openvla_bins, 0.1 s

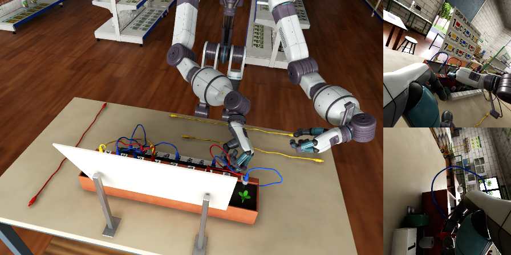R 134 152 1011, -55 83 10, 58 46 -67, 0, tips 23 40 133, 28 66 135, 9 55 79. L 389 44 1053, -79 -2 62, 52 -56 65, 13, tips 24 -35 133, 26 -82 135, 9 -54 93. Base. Camera 861, 4 -75 -66

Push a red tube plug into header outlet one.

127 128 127 128 128 128 0 128 128 128 128 128 128 128 128 128 128 128 128 128 128 128 27 128 128 128 128 128 128 128 128 128 128 128 128
